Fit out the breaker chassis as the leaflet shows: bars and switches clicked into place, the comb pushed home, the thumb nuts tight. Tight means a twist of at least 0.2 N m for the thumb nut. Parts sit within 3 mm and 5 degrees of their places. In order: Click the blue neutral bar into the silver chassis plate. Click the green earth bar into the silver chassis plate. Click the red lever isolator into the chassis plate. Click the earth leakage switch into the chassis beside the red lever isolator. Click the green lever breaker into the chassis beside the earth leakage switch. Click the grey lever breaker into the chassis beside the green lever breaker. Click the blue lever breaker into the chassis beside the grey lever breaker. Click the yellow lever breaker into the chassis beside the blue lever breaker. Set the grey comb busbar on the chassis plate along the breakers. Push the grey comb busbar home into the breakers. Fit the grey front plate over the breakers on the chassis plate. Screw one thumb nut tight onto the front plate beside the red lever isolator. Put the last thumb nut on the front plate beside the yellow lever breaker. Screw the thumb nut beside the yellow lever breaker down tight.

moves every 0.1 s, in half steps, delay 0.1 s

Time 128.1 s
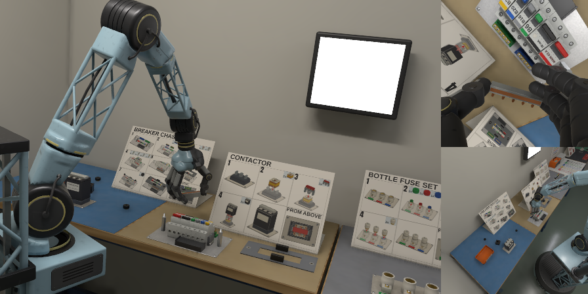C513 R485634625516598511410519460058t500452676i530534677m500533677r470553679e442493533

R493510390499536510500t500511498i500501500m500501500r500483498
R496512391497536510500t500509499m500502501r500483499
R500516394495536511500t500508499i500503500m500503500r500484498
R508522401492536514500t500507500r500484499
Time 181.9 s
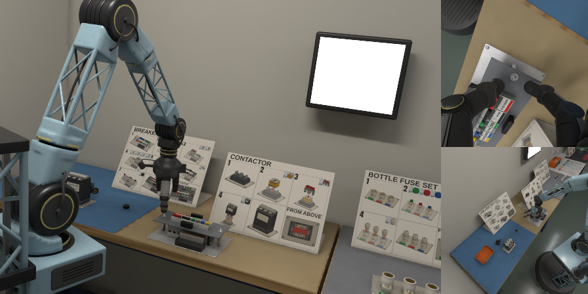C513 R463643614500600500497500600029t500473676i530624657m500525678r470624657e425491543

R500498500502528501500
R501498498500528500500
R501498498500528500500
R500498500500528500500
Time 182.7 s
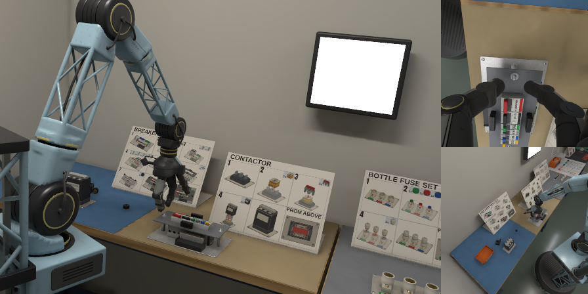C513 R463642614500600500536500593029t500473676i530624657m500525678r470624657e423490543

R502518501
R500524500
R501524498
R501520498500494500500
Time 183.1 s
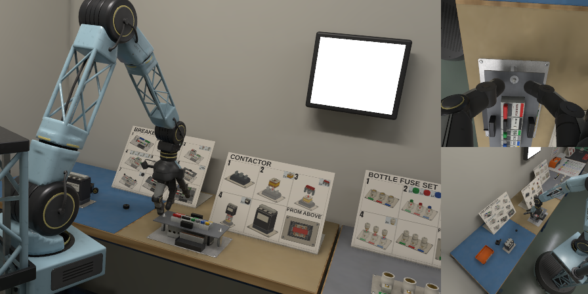C513 R463646614500600500537500593029t500473676i530624657m500525678r470624657e424491546

R500512500500462500500
R500506500500424500500
R500500500500404500500
R501500498500402500500
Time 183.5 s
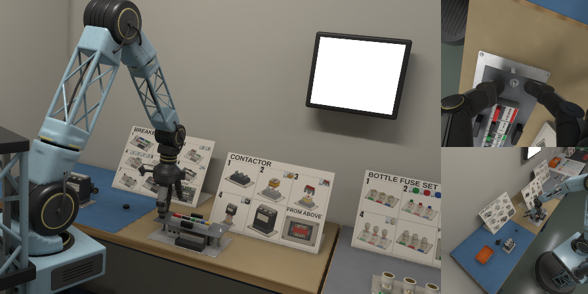C513 R463649614500600500502500600029t500473676i530624657m500525678r470624657e427492546

R500500500500402500500
R500500500500402500500
R500500500500410500500
R500506500500444500500
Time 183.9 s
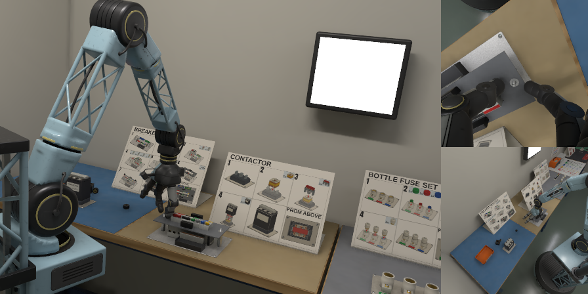C513 R463648614500600500437500578029t500473676i530624657m500525678r470624657e432493543

R500510500
hold
hold
R502502501t500501501m500498500
R502498501t500504501m500495500
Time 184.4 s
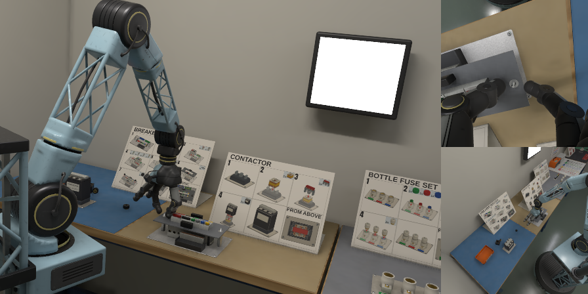C513 R463649614500600500425500566028t500474675i530624657m500525678r470624657e434493543

hold
R500500500499506502500t500505500m500495500
R500500500500532500500t500506500m500495500
R500500500500564500500t500504499m500495499
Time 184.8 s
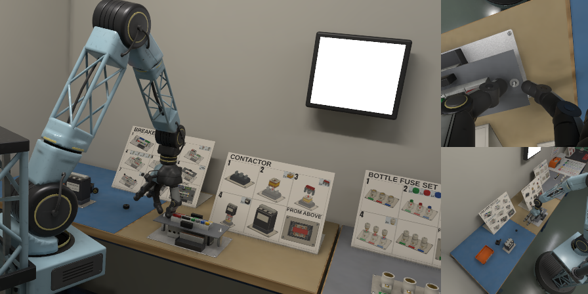C513 R463649614500600500426500567020t500478676i530624657m500520678r470624657e434493543

R498500499500580500500t500514494i500497503m500479491r500497503
R500500500500578500500t500524488i500493506m500464481r500493506
R500500500502550501500t500524489i500493506m500467482r500493506
R501500498t500492504i500503497m500512506r500503498
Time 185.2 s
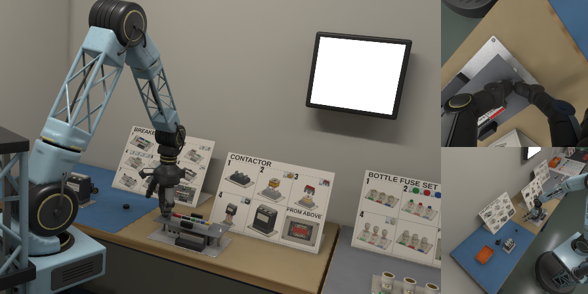C513 R463649614500600500461500592000t500486674i530623658m500509674r470623658e430493545

R501502498500502500500t500490504
Ri500506495m500512505
Rm500508503
Rt500496501m500504501
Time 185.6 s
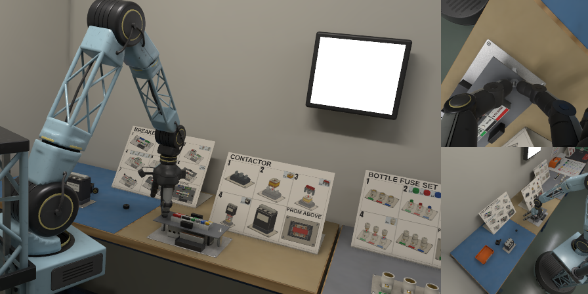C513 R463649614500600500476500597005t500485675i530623658m500513677r470623659e430493545

Rt500494500m500506500
Rt500491500m500508499
Rm500508499
Rm500505500
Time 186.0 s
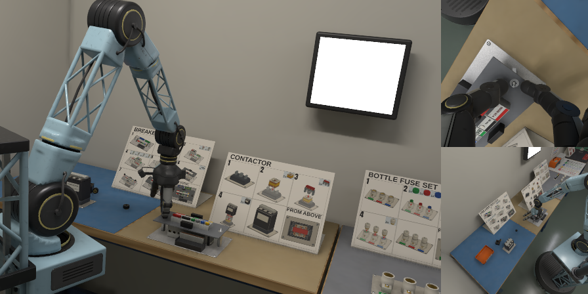C513 R463649614500600500475500597018t500479676i530625657m500519678r470623658e430493545

Rt500498500m500502500
R500498500
R500494500
R500488500499502502500
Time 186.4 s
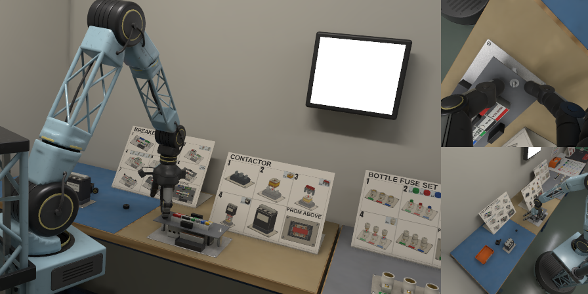C513 R463649614500600500475500597029t500473676i530625657m500525678r470623658e430493545

R500484500
R501482498
R501480498
R500482500
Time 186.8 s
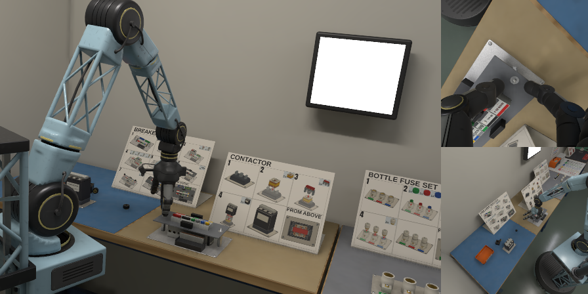C513 R463646614499600500476500597029t500473676i530625657m500525678r470623658e429492543

R501488502
hold
hold
hold
R501498498500512500500
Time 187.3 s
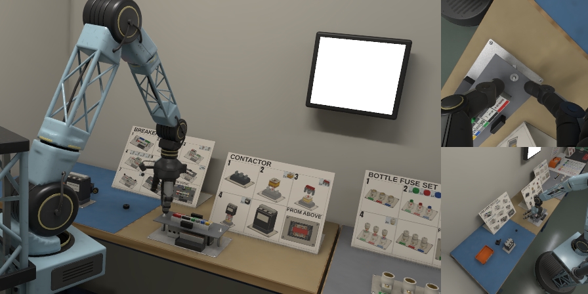C513 R463644614499600500476500597029t500473676i530625657m500525678r470623658e428491542

R501498498501522498500
R498498499501528498500
R498498499500528500500
R500498500500530500500
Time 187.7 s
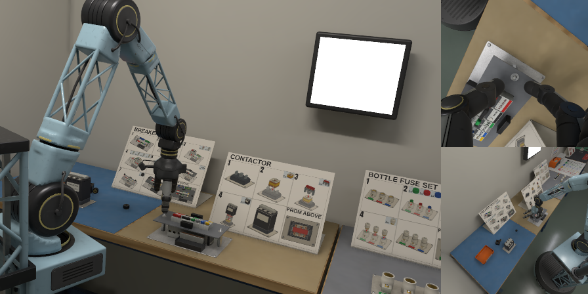C513 R463643614500600500486500599029t500473676i530625657m500525678r470623658e427491542

R500496500500530500500
R498496499500528500500
R500498500500528500500
R500498500500528500500
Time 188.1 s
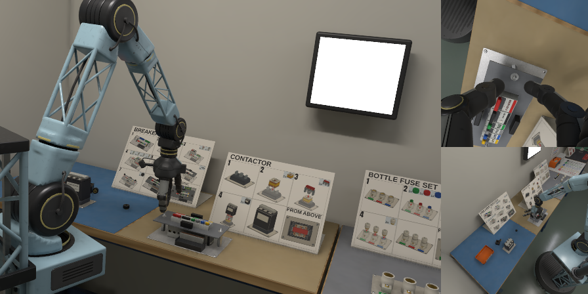C513 R463643614500600500507500600029t500473676i530625657m500525678r470623658e425491542

R500498500501528498500
R501496498501528498500
R500498500500526500500
R500504500500516500500
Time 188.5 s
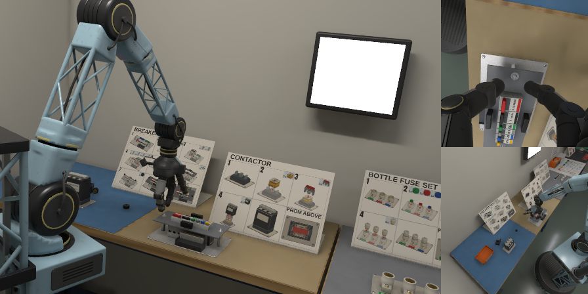C513 R463642614500600500530500595029t500473676i530625657m500525678r470623658e424490543

R500510500500506500500
R500518500
R500522500
R500524500
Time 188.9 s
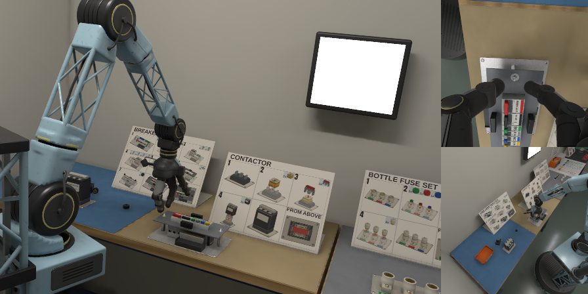C513 R463644614500600500537500593029t500473676i530625657m500525678r470623658e424491544

R501520498500494500500
R501512498500462500500
R500506500500428500500
R500500500500410500500
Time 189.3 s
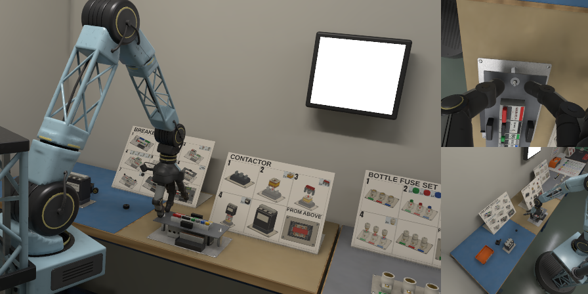C513 R463648614500600500533500594029t500473676i530625657m500525678r470623658e426492546

R500500500500406500500
R500500500500404500500
R501500498500404500500
R501500498500408500500
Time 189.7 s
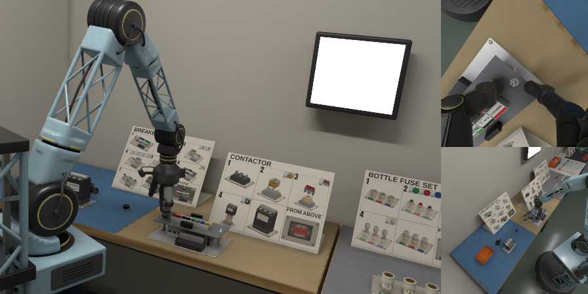C513 R463648614500600500462500592029t500473676i530625657m500525678r470623658e431492544

R502504501500438500500
R502510501500474500500
hold
R500506500500500500500t500498501
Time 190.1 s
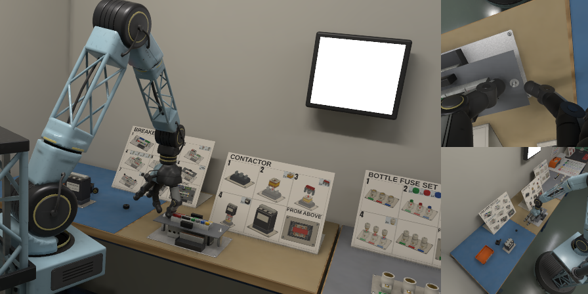C513 R463649614500600500425500566028t500474675i530625657m500525678r470623658e434493542

hold
hold
R502500499t500499501m500499500
R502498499t500503501m500496501
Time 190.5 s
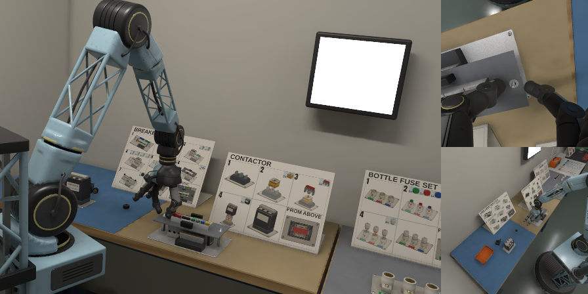C513 R463649614500600500425500566028t500474675i530625657m500525678r470623658e434493543

Rt500504500m500492500
R502498501500508500500t500504500m500495500
R500498500500534500500t500505500m500494500
R498498499502564501500t500505500m500496500
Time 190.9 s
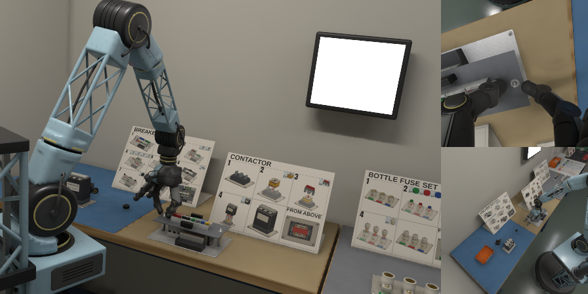C513 R464649614500600500426500567019t500477676i530625657m500520678r470623658e434493542

R500500500502580501500t500502499m500495498r500501499
R500500500500578500500t500513495i500497503m500480491r500498501
R500500500500550500500t500501500i500499500m500499500r500501499
Rt500508497i500498502m500488496r500500499
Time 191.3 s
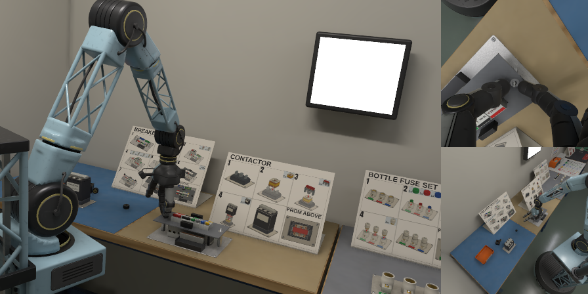C513 R463649614500600501461500592011t500481675i530625657m500515677r470623658e431493544

Rt500503499i500496503m500496499r500499500
R500500500t500497502i500502498m500508503r500505496
R500496500t500494503i500502498m500512504r500508493
R500472500500500500500t500490502m500518504
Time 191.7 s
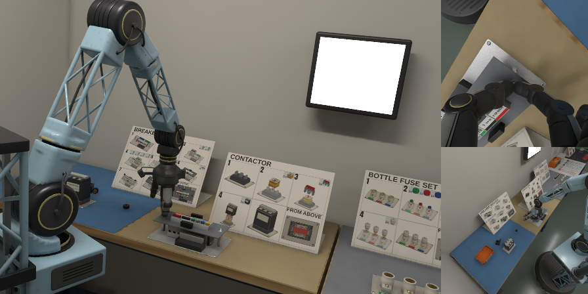C513 R463649614500600501475500597000t500487673i530621660m500508675r470617664e430492544

R494450507502502501500t500489501r500505496
R473444530509512498500t500488500m500510500
R450456555515524498500t500487500m500508499
R434472573519530499500t500487500m500509499
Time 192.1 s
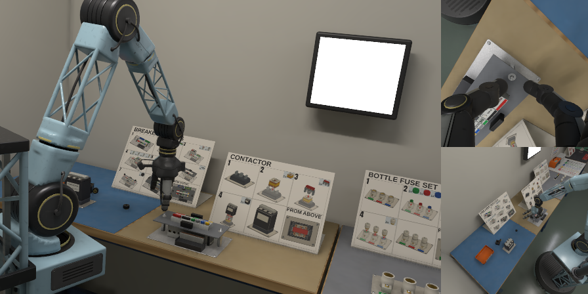C513 R462642615500600502476498597024t500477676i530624657m500524679r470625657e426490540

R431486579521532499500t500487500m500511499
R430492581520534501500t500487500m500512500
R430494583520534503500t500487500m500512500
R427496584519534505500t500488500m500511500
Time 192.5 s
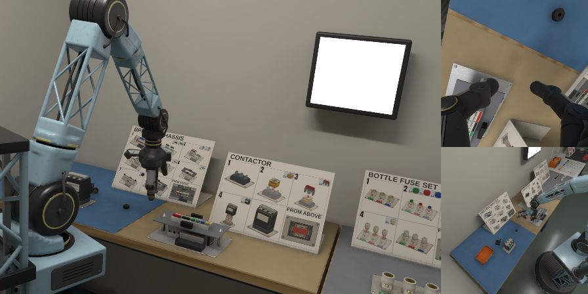C513 R448637632504599516501484599052t500462676i530624657m500537678r470625657e419489541

R429498584517534507500m500508500
R427500584514536508500
R427500586514536510500
R427502586511536511500
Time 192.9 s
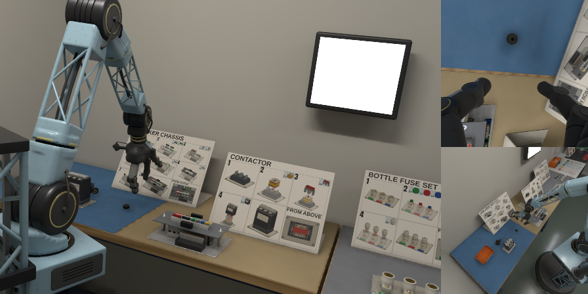C513 R433636650505597525527474593073t500451676i530624657m500547678r470625657e414491548

R431504587508534515500
R429508584506534516500e465526559
R430510581502536515500e463528560
R424512575500536515500e461532560
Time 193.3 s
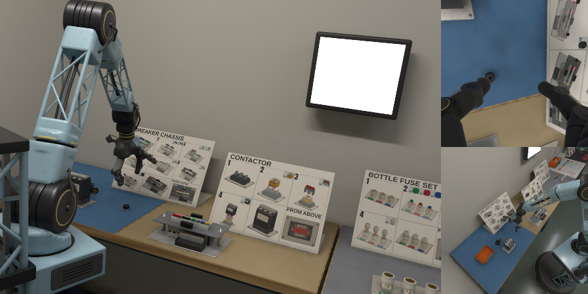C513 R419637667503596529552474581074t500450676i530624657m500548678r470625657e408495560

R423514570496534514500e461534560
R419516563492534514500e455536560
R416518556491534512500
R415522547487534509500
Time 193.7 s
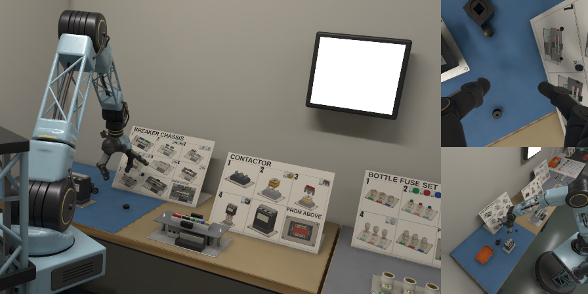C513 R403640682501597525573482566074t500450676i530624657m500548678r470625657e399502573

R414524541485534508500
R412526534481532507500
R414528526480530505500
R424524519481526503500
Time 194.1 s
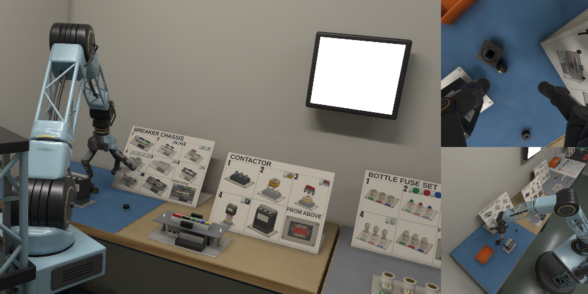C513 R385645691499599514588494547075t500450676i530624657m500548678r470625657e388512585

R437520512485522502500
R455516506489516501500
R470510504492510500500
R485504502
